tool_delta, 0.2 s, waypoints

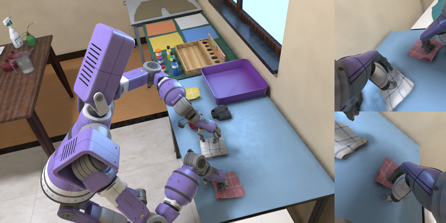R 62 1096 720, -15 99 -2, 98 15 14, 39, tips 15 19 125, 21 74 125, 4 74 125, -13 75 122. L 67 1012 913, 3 100 0, -97 3 23, 37, tips 15 -21 125, 21 -72 125, 4 -73 125, -13 -73 121. Base. Camera 1876, -9 66 75, 99 13 0

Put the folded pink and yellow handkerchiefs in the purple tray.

R500497503501500499501t500500500i500501500m501501500r500500500 L500500500500500500499t500499500i500500500m500499500r500500500 B500500500
